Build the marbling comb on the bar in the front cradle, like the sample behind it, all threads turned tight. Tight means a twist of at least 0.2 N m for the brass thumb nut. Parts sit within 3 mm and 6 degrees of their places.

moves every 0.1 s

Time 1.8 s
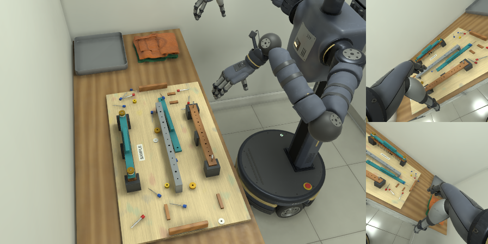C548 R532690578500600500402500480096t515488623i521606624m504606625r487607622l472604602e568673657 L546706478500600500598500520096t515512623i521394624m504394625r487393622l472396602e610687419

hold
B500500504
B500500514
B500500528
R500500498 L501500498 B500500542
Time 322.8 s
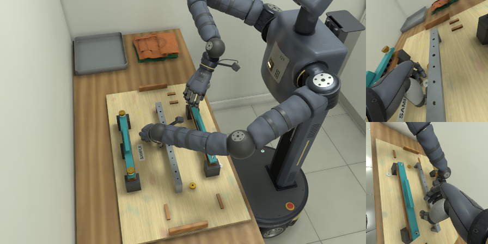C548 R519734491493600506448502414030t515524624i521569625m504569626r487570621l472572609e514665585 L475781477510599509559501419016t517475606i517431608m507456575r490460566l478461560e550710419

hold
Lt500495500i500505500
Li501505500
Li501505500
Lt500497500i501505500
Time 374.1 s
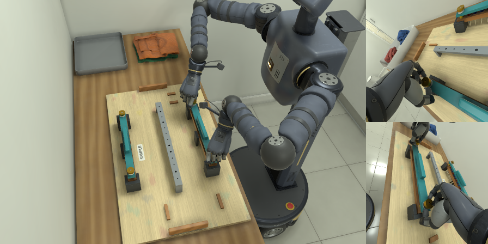C548 R515759512501600499466499406017t517524606i517570608m506543573r490541563l478540556e526701615 L532758440500600500542500591017t517476606i517431608m506457572r490459563l478460556e569685392

R499499500501462501500r500500502l501499503 L500501500500511500500r500500502
R499500500499461501500m500500501 L500500501500507500500r500500502l500500502
R499500499499461500500r500500501l500500501
R501500498500458500500
R502500499500453500500
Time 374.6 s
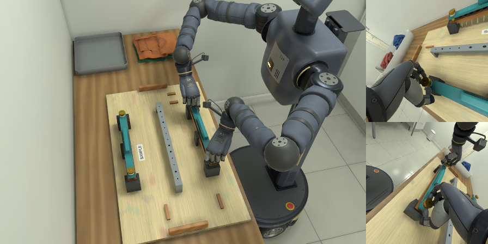C548 R514758512500600500537500407017t517524606i517570608m506543574r490541565l478539559e521699609 L532758440500600500551500586017t517476606i517431608m506456574r490460566l478460559e571684391

R501500499500449500500 L500500500l501501501
R501500499500447500500e482504459
R502501499500447500500
R501501500500447500500
R501500500500447501500e487492454
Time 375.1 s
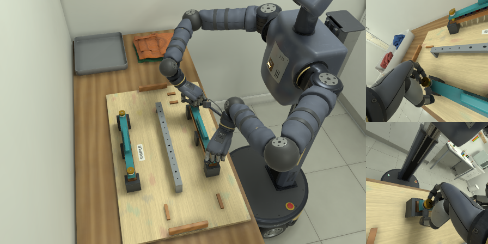C548 R515759511501600499599499486017t517524606i517570608m506543574r490541566l478539559e513702588 L532758440500600500551500586017t517476606i517431608m506456574r490460566l479461560e571684391

R501500501501447501500
R501501501501447501500e493488460
R501501501500447501500e494479461
R500501501500451501500e496471467
R500501502501460501500e498475474
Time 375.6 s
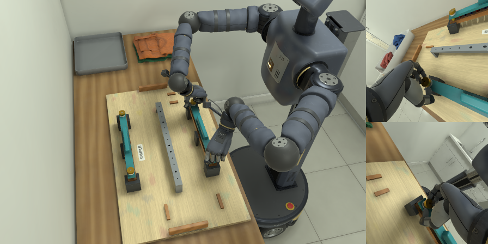C548 R515759512500600499570501572017t517524606i517570608m506543574r490541566l478539559e509692567 L532758440500600500551500586017t517476606i517431608m506456574r490460566l479461560e571684391

R500501502501472500500 Le500499500
R500500501500486500500m500501501
hold
hold
hold
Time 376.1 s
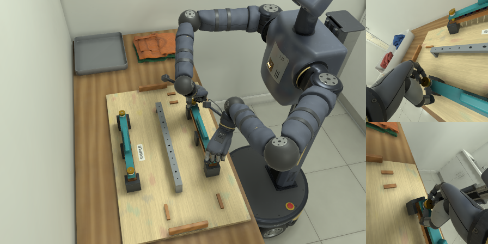C548 R515759512500600499555500583017t517524606i517570608m506544574r490541566l478539559e509688563 L532758440500600500551500586017t517476606i517431608m506456574r490460566l479461560e571684391

R501500500
hold
hold
Rt501503501i501497500 Lt501497500i501503500
Rt501504501i501495500 Lt501495500i501505500
Rt501504500
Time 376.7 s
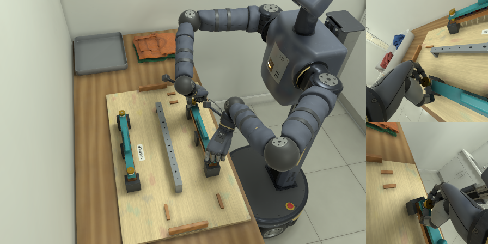C548 R515759512500600499555501583014t517527607i518566608m506544574r490541566l478539559e509688563 L532758440500600500551500586013t517473607i518434608m506456574r490460566l479461560e571684391

Rt500498500i500495500e500496498 Li500505500
Ri500495500 Lt500502500i500501500
Rt500499500i500499500 Lt500499499i500503499m500500499r500500499l500500499
Rt500503499i500498498m500500499 L500500500t500496498i501505497m500500497r500500497l500500497
Rt501506498i501496497m500500497r500500497l501500498 Lt500497499i501504498
Rt500506498i501495497 Lm501500497r500500497l501500497
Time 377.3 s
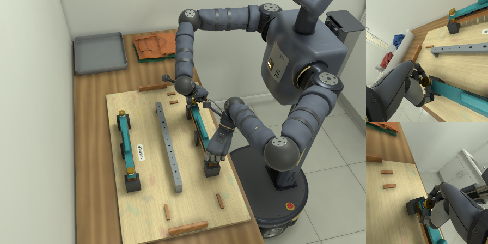C548 R515759512500600499555501583011t517527606i518564607m506544572r490541564l479539558e509687563 L532758440500600500551500586011t518472606i518436607m506456571r490460564l479461557e571684391

Ri501495498m500500497r500500497l501501497 Li500503499m501500497r500500497l501499498
R500500500500502500500t500505498i501493498m500500497r500500497 L500499500500502500500m500500497r500500497l500499498
R500499500500513500500i501494498m500500497l501501498e499496503 L500500500500513500500m500500497r500499498
R500499500500527500500t500502500i501496499m500500497r500500497l500500498 L499500499500526500500
R500499500500541500500t500501500m500500497l500500498e499502519 L499500499500541500500i501504499r499499499l500499499
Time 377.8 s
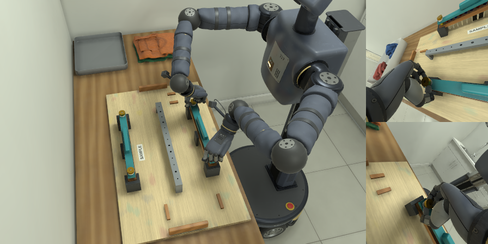C548 R515759512500600500576501565010t517529607i518563608m506544568r490541560l479540555e509687565 L532758440500600500572500570011t518472607i518436608m507456567r490459560l479460555e575682388

R500500499500550500500m500500497r500501498l500500498 L499500499500551500500r499499499e553493474
R499499499500554500500t501502499i501495498r500501498l500501498 L499499500500555500500t499497498i501505498m500499499r500499498l500499499
R498499500499554499500t501503498i500494497m500501498r500501498 L499500500500554500500t499496498i501506498m500499498r500499498l500500498
R499499500499549499500t501504498m500501498r500501498l500501498 L500500500500549500500t499495498m500499497r500499497l500500498e542494489
R499499500500542500500i501493497r500501498 L500500501501543500500i501507497
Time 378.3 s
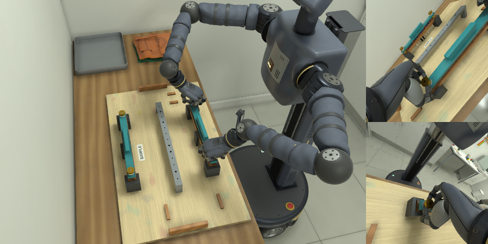C548 R515759512500600500597500477010t517529606i518564608m506545564r490542557l478541552e511690584 L532758440501600499598499483011t518471606i518436608m507455564r490458557l478459552e601679378

R499499500500538500500 L500500501501539500500m500500498l500499499e510481500
R499499500499533500500m500500499r500501499 L499500500501533501500r500499499
R499499501499527500500 L499500500500527501500
R500499501499523499500t500503498i500494497 L500500500500524500500e493489504
R500499501499523499500t500501499i500496498 L499500500500523500500e496501501
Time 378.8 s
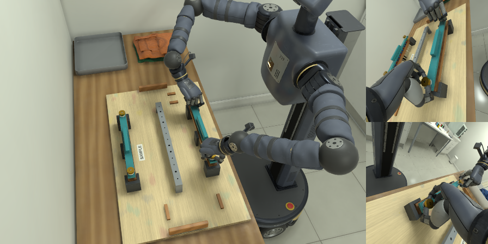C548 R514759512500600499571499430010t517529606i518563608m506545563r490543556l478541551e515689598 L531758440500600500575500434011t517471606i518436608m507455563r490457556l478458551e602670379

R500499500500523500500i500495498m500500501 L499500500500524500500e500513497
R500499500500527500500i501495498r500500501l501500501 L501500500500528500500e500523496
R499499501500531500500t501500499i501496498m500499502r500499502e509485518 L501500501500532500500e496526497
R499499501500534500500m500499502l501499502e507473512 L501500501500534500500e490524500
R499499501500531500500i501495498e505464504 L501500501501531500500
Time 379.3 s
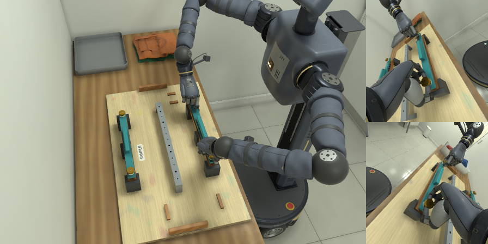C548 R514759512500600500524500403011t518528606i518564608m506544565r490542558l479541553e519682606 L531758440500600500531500405011t517471606i518436608m507455563r490457556l478458551e599681378

R500499501500525500500t500502499 L500500501501526500500t500496498i501506498
R500499501500522500500t500503499i501494497m500501499r500501499l500501499e502469494 L500499500500523500500
R499499502500521500500m500501498 L500499500500522500500t500498498i501505498
R500499502500521500500r499501498 L501500501500521500500t500499499i501504498m500500501r500501501
R501500501500523500500i501493497l500500499 L501500500499522500500m500500502l501501501
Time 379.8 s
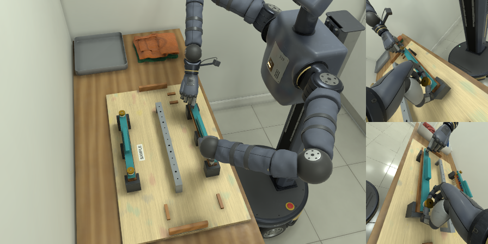C548 R514759512500600500485500401010t517529606i518564608m506545563r490543557l478542552e520668604 L531758440500600500489500401011t518471606i518435608m507455564r490457557l478458551e590683381

R501500501500528500500t500503499m500500499 L501500500499528500500r500501502l501501502
R499499502500533500500 L500500501500533500500m500500502
R498499502500537500500 L500500501500536500500e470500515
R499499501499545500500t501505499i501492497e492525489 L501500500499544500500m500501502r500500501
R500498501499553501500 L501500500499552500500
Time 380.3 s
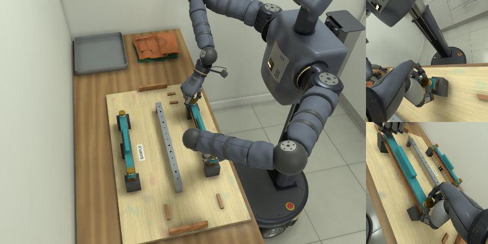C548 R515759513501600500432501427009t517530606i518562608m506545563r489543556l478541551e519683606 L532758441500600500435500424011t518471606i518435608m507456566r490458559l479459553e576684388

R500498501500557501500e480520458 L501500500500555500500e464498526
R500499501500557500500 L502500500500556500500e468492526
R500499501500557500500e484519446 L502499499499556500500e473489524
R501499502501556500500e488508444 L502499499499555500500
R502499502501548500500e491488451 L502500499499547500500
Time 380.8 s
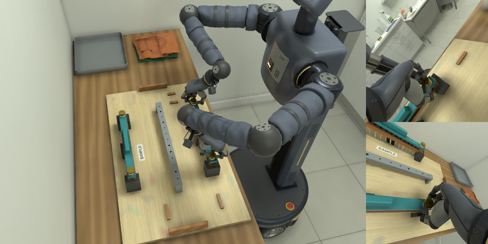C548 R515758513500600499405501530008t518530607i518561608m506545563r489543556l478541551e510692581 L532758441500600500404500526011t518472607i518435608m507456567r490458559l479459553e560681400

R501498501501537500500e495480462 L501499499500536500500
R500498501501521500500 L501499499500520500500
R500499502501508500500e499495493 L501500500500507500500t500497498i501505498m500499499r500500499
Lt500496498m500499498r500500498l500500499
Li501506498m500500497r500499498l500499498
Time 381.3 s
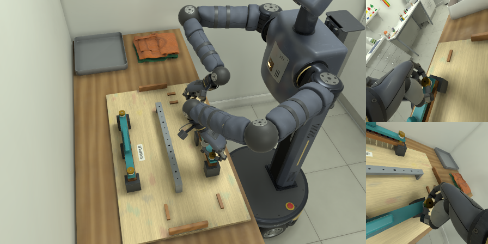C548 R515758513499600500416500554008t518529607i518561608m506545563r489543556l478541551e509687570 L532758441500600500414500551011t517472607i518436608m507456566r490458558l478459553e558679403

Lt500495498m500500497r500499498
R500500500500500500500t500506497 Li501507497
Lt500495497m500499499
Lr499500499
L501499500500499500500
R500500500
hold
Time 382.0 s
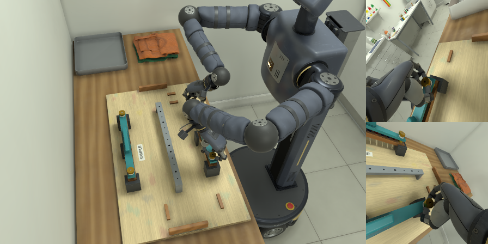C548 R515758512499600500416499554008t518530607i518561608m506545563r489543556l478541551e509687569 L532758440500600500413500550011t517471606i518436608m507455563r489457556l478458551e558679403

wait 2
Rt501505498i501494498 Lt500496498i501505498
R500499502t500502499i500498499 Lt500499499i500502499
R500499503t500499500i500501500e500493502 Lt500501500i500499500
Rt500498500i500502500e500491500 Lt500502500i500498500
Rt500497500i500503500 Lt500503500i500497500
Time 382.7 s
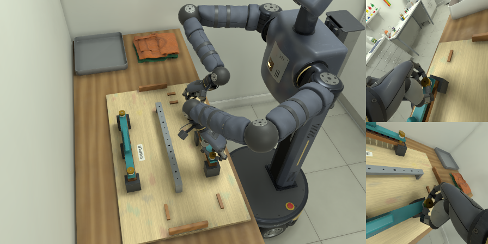C548 R515758513499600500416500554010t518529608i518562609m506545563r489543556l478541551e509685569 L532758441500600500413500550013t517473607i517435608m507455563r489457556l478458551e558679402

R500499501t499496499i499504499 Lt500504500i500497500
Rt499494501i499507499m500499505r500499504l500499503 L500500500
Rt499495499m500498507 Li500498500m500500501r500500501l500500501
Rt500499499i500503500m500499508r501497505l501497504 Lt500500499m500501505r500501502l501502503
Rt500502499m500500506r501498504l501499504 Lm500500506r500502506l500501503
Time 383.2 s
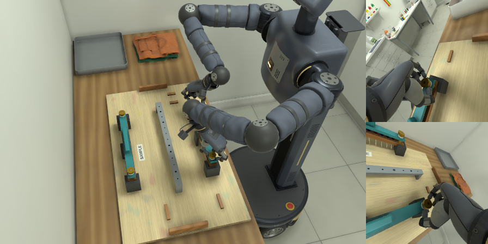C548 R515758513499600500416500554020t517522607i517571608m506543569r490541560l478540554e509685569 L532758440500600500413500550019t517477607i517431608m507455565r490458557l478459552e558679402

Ri500499500m500500504r500498504l501499504 Lt500499500m500500506r500501504l501502505
Rm500500503r500500502 Lm500500506
R500500500500498500500r500500502l500500502e500492499 L500500500500499500500m500501505r501502503l500500503
R500500500500487500500e501488504 L500500501500487500500r501502503l500500502
R499499500500474500500r500500502l500500501 L500500501500473500500r500501503
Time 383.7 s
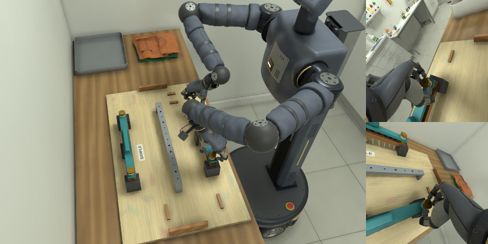C548 R515758513499600500412500548017t517524607i517570608m506543574r490540565l479539559e509682570 L532758440500600500410500543018t517476607i517431608m507456574r490460563l478460558e558680402

R499500501500460499500 L499500501500459500500r500499503l501501502e510506489
R499500500500449500500 L499499500500450500500r500499502
R499499500499444500500 L499499500501445500500e522505479
R500499500500443500500 L499500500501444500500
R500499499500443500500 L499500500500444501500e534503474
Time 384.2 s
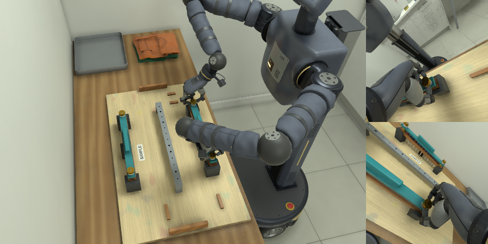C548 R514758513500600500408500460017t517524607i517570608m506543574r490540566l479539559e514675592 L532758441500600500410500455017t517476607i517431608m507456574r490460566l479461560e568683393

R500500499499444500500e519480537 L499500499500444501500
R500500499499447500500 L499499499501447500500
R501500499499450500500e508483506 L500500499501451500500e540499479
R500499499499461499500e505455475 L500500499501461501500
R498498499499476500500e503457469 L500500499500476501500
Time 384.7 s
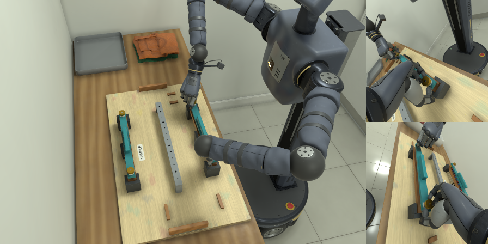C548 R515758512501600500476500403017t517524607i517570608m506543574r490540566l479539559e520660598 L531758441500600500481500402017t517476607i517431608m507456574r490460566l479461560e587683382

R497498500500486500500e502480483 L501500499500487500500
R499500500500490500500e499498496 L500499500500490500500
R498501501499491501500 L500500501500491500500
R500500501500490500500e499508505 L500500501500491500500i499500499
R501499498500489500500 L500500499500490500500
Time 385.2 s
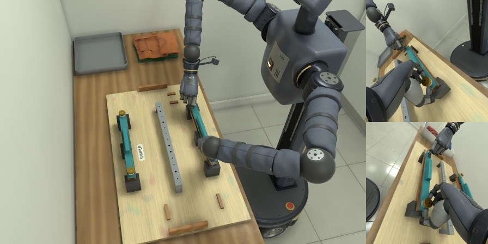C548 R514758512499600500496500400017t517524607i517570608m506543574r490540566l479539559e520655594 L531758440500600500503500400017t517476607i517431608m507456574r490460566l479461560e592683380

R502500498500489499500 L500500499500490501500
R500500501500490500500 L500500501500491501500
R500500502500490500500 L500500501500491500500e507496498
R500500500500490500500 L500500499500490500500
R500500499500488500500 L500500499500488500500
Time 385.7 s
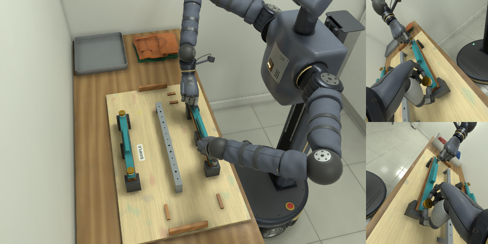C548 R514758512500600500514500401017t517524607i517570608m506543574r490540566l479539559e519669603 L531758440500600500519500402017t517476607i517430607m507456574r490460566l479461560e597682379

R500500499500479500500 L500500499500479500500
R501500500500470500500 L501500499500469500500
R501500500499466500500 L501500499500465500500e519492496
R501500499499466500500e491521485 L501500500500467500500e515496497
R501500499500468500500 L500500500500469500500e513506497
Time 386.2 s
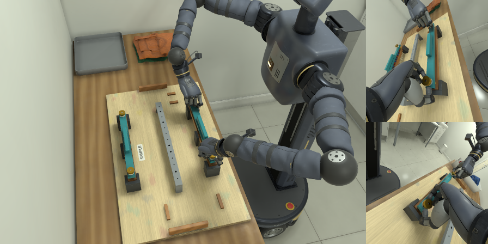C548 R514758512500600499558499418017t517524607i517570608m506543574r490540566l479539559e516682600 L531758440500600499562500422017t517476607i517430607m507456574r490460566l479461560e605680377

R500501500501469500500 L500500499501469500500
R500500499500469501500 L500499499500468500500
R501500500500467501500e491503473 L501500499500466500500
R501500501501465500500 L500500500500464500500
R501500500501462500500 L500500499500462501500
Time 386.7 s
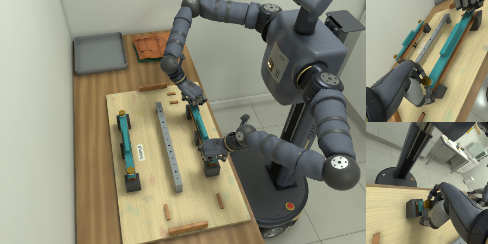C548 R515758512500600499596500472017t517524607i517570608m506543574r490540566l479539559e512686586 L532758439501600500597499476017t517476607i517430607m507456574r490460566l479461560e607685376

R501500500500456500500e493499463 L500500499500455501500
R501500500500450501500 L500499500500449500500
R501500500500446501500e497490457 L500499501500445500500e441507520
R501501501501445500500 L500500501500445500500
R500500501501453500500e500490470 L500500501499452500500e449508523
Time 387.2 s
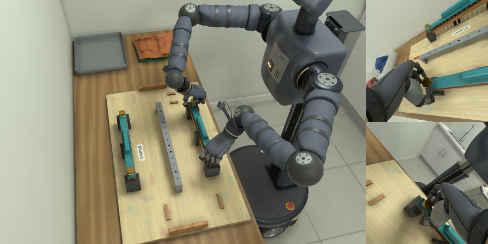C548 R515758512500600499580500560017t517524607i517570608m506543574r490540566l479539559e509684566 L532758439499600501578500563018t517476607i517430607m507456574r490460566l479461560e584690383

R501500501500464500500 L501500501499463499500
R501499501500480501500 L501500501499479499500
R501500501500493501500 Lt500499499
R500500500
L500500499500500500500
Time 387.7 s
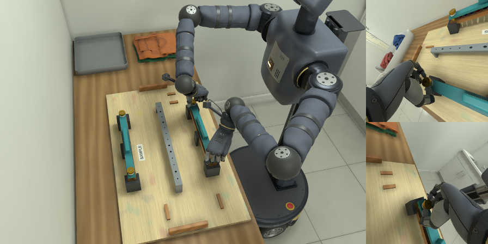C548 R516758512500600499555501583017t517524607i517570608m506543574r490540566l479539559e510682561 L532758440500600500551500586017t517476606i517430607m507456574r490460566l479461560e574692389

hold
hold
hold
Rt500505500i500495500 Li501505500
hold
Ri500495500
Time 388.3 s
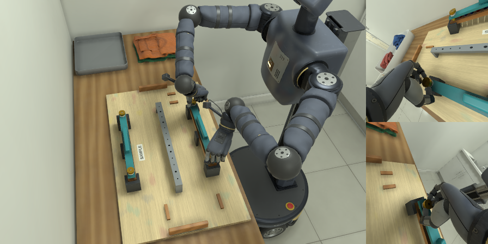C548 R516758512500600499556501583013t517527607i517566608m506543574r490540566l479539559e510682561 L532758439500600500551500586016t517476606i518434607m507456574r490460566l479461560e574692389

Rt500498500i501495500 Li500505500
Rt500498499i500499499
Rt500501498i500498498r500501499 Li500505500
Rt501504498i501496498m500500497r500500498l501501498 Lt500499500i500501500
Rt501506498i501494498r500500497 Lt500496499i501502498m500500499r500500499l500500499
Rm500500497r500500497l501500497 Lt500494498i501504497m500500497r500500497l500500497
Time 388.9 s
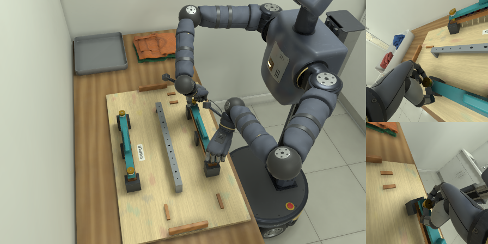C548 R516758512500600499556501583011t517527606i518564607m506543573r490540565l479539558e510682561 L532758439500600500551500586013t517475606i518438608m507456574r490460566l479461560e574692389

Rt500506498i501493497m500500497r500500497l500500498 Lt500494498i501505497l501500497
Rm500500497r500500497l500500498 Lm500500497r500500497
Rm500500497r500500497l500500498 Lm500500497r500500497l501499497
R500500500500507500500m500500497r500500497l500501498 L499499499500507500500m500500497
R500500500500521500500 L499500499500521500500m500500497r499500497
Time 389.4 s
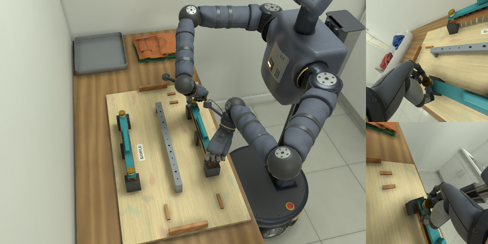C548 R516758512499600499559501581010t517529606i518563607m506543567r491540560l479540554e510682562 L532758440500600500554500584011t518472607i518437607m507456569r491460561l479460555e575692388

R500500500500536499500i501493498m500500497r500501497l500501498e499504517 L498500499500536500500m500500497r499500497l500500498e532490482
R499500500500548499500 L498500499500548500500
R499500500500554500500e501504535 L498500499500554500500m500500497r500499497l500500498
R499500500499555500500i501493497m500501498r499501499l500501498 L498500500500555500500
R498500500499551500500e503502527 L498500500500552500500e545488488
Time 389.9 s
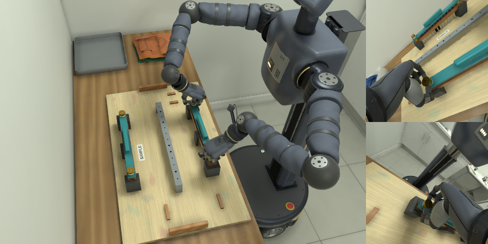C548 R515758512499600500598501520010t517529606i518564608m506543565r491541557l479541552e510685576 L532758439501600500597499525010t518472606i518437607m507456565r490460558l479460552e599687378

R498500500499545499500 L499500501500545501500m500499498r500499499l500499499
R498500500499540500500m500501499r500502499 L499500501501540501500
R499500500499536500500 L500500501501536500500e509489499
R499500501499532500500 L500500500501532500500r500499499l500499499
R499500501499530500500 L499500500500530500500
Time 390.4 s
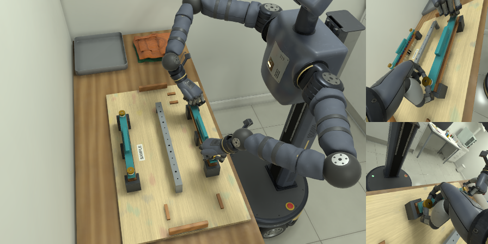C548 R515758512500600500584500446010t517529606i518564608m506545563r490543556l478542551e514684594 L531758440500600500587500451011t518471606i518436607m507455563r490458557l478459551e607681377

R499500501500529500500e509491521 L499500500500529500500e493500501
R499500501500530500500 L500500501500531500500
R499500501500532500500e509485517 L500500501500533500500
R499500501500534500500 L500500501500535500500
R499500501500532500500e507473506 L500500501500533500500
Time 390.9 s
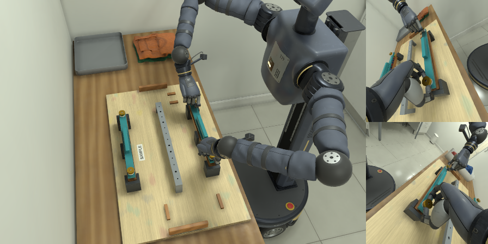C548 R514758512500600500536500407010t517529606i518564608m506545562r490543556l478542551e518677603 L531758440500600499541500409011t518471606i518436608m507455563r490458556l478458551e600682378

R499500501500523500500 L501500501501524500500
R499500501500515501500 L501500500501516500500
R499500501500511501500 L501500500500512500500
R499500501500510500500 L501500500499510500500
R499500501500510500500 L500500500499510500500
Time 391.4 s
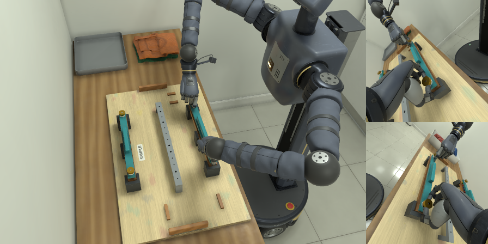C548 R514758512500600499506499400010t517529606i518564608m506545562r490543556l478542551e520666602 L531758440500600500511500401011t518471606i518436608m507455563r490458556l478458551e595684379

R499500501501511500500 L500500500500511500500t498499498r499499500
R499500501501511500500e501470477 L501500500500511500500
R500501502501510500500e502482487 L501500500500510500500
R500501501500510500500e501501503 L500500500500510500500e491498503
R500500501500510500500 L500499500500511500500
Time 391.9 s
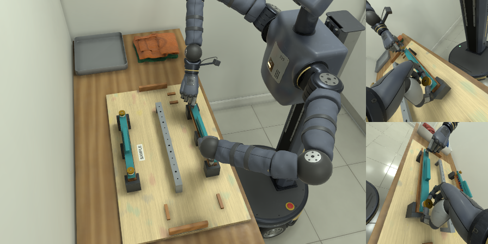C548 R514758512500600500486500401010t517529606i518564608m506545562r490543556l478542551e520656595 L531758441500600501492501400011t517472605i518436608m507455563r490457556l478458550e590684381

R500501501501518500500 L500499500499518500500
R500501502501531500500 L501500500499530500500
R498500503500541500500e499549520 L501500501499541500500e467500516
R498501503500549501500t500503499 L501500501500548500500
R498500502500555501500e485528476 L501500499500553500500e461498525
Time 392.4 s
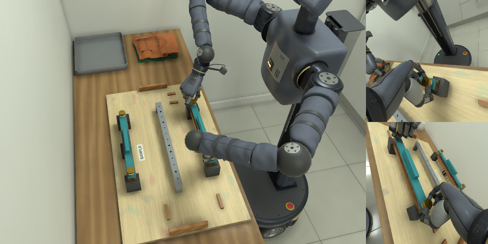C548 R514758513501600500441500419010t518529606i518564608m506545562r490543556l478542551e519679605 L531758441499600500444500417011t516472606i518436608m507455563r490457556l478458550e576685387

R499500502500557500500 L501500499499556500500
R500501502500557500500e480518448 L501500499499557500500e469495525
R501501502501557500500e483515442 L502500499499557500500t501498499i501508497
R501500502501556500500e488511444 L501500498499555500500
R501500502501549500500e492501455 L501500498499548500500
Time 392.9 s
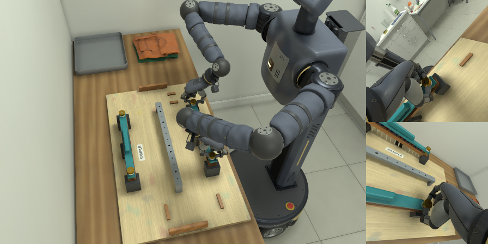C548 R515758513500600499402501520011t518528607i518563608m506545562r490543556l478542551e510688580 L532758441499600500401499516011t516472606i518437607m507455563r490457556l478458550e560682400

R500500501501539500500e496489463 L501500499499538500500e494497506
R500500501501523500500e499487479 L500500499500522500500e496497504
Ri501493496
hold
hold
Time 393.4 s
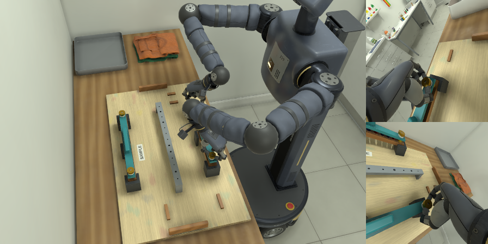C548 R515758513500600500416500554011t518528607i518563608m506545562r490543556l478542551e509685570 L532758441500600500413500550011t516472606i518437608m507455563r490457556l478458550e558681402

R500500500500500500500 L500500500500500500500
Lt501497498i501506497
hold
hold
R500500500 L500500500500500500500
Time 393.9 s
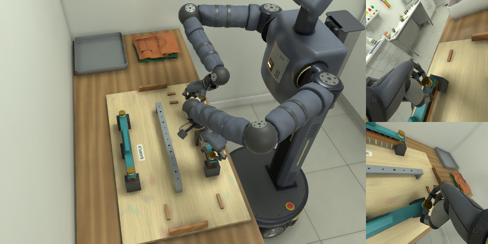C548 R515758513500600500416500554011t517528607i518563607m506545562r490543556l478542551e509685569 L532758441500600499414501551011t517472606i518436608m507455563r490457556l478458550e558681403

hold
hold
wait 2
Rt500502499i501496499 L500500499t500499499i500503499
R499500502t501500500i500499500 L500500498501498501500t501500500i500501500
Rt500498500i500501500 Lt500502500i500499500
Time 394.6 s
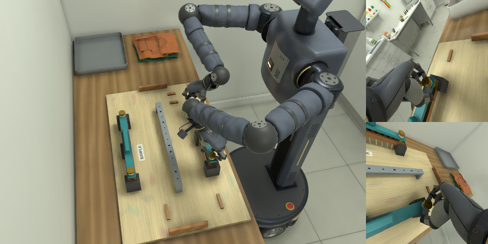C548 R515758513500600500416500554011t517528607i518563608m506545562r490543556l478542551e509685570 L532758441500600499414501551011t517472606i518436608m507455563r490457556l478458550e558681402

Rt499497500i499503499 Lt500503500i500497500
Rt499496501i500504499 Lt500504500i500496500
Rt499496501i500504500 Lt500503500
Rt499497499 Li500497500m500500501r500500501l500500501
R500500500t499500498i499502500m500499502r500499502l500499501 L500500501t500499500m500501505r500502504l500501503
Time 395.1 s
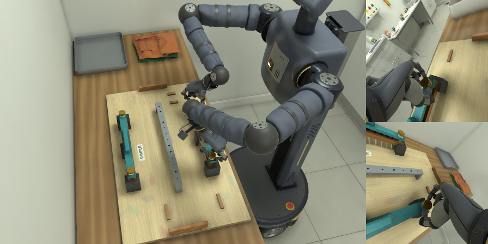C548 R515758513500600500416500554019t517523608i518568607m506545562r490543556l478542551e509685570 L532758441500600500413500550018t517476606i517431608m507455563r490457556l478458551e558681402

Rt500501499m500499506r500498504l500498504 Lt500499500m500501506r500501503l501503504
Rt500502500m500498507r500499503l500499503 Lm500500506r500502506l501501504
R500500500500492500500m500499507r500499506l501499505 L500500500500492500500m500500506r500500504
R499500500500479500500m500500506 L500500500500479500500m500500505r500500504l500500502
R499499501500465500500r500500504l500500503e503485524 L499500501500465500500r500500502l500500502
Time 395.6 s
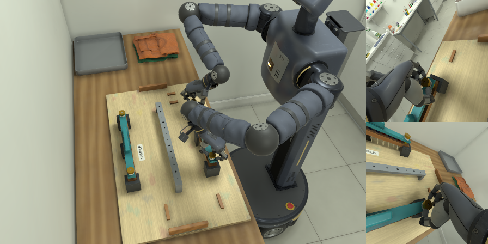C548 R515758513500600500409500542017t517524607i517569607m506543571r490541562l479540556e510683572 L532758441499600500407500537017t517476606i517430608m507456572r490459563l478460556e559682401

R499500501500453500500r500500502l500500502 L499500501500453500500m500500502r500500502e514505486
R499500500500446500500t500501499r500500502e510481546 L499499501500446500500r500500502l501500502
R499499500499443500500 L499499500501444500500
R500499499499443500500r500499501l501500501e518481552 L499499500501444500500r500501501
R500500499500443500500 L500501499501443500500r500501501l500500501
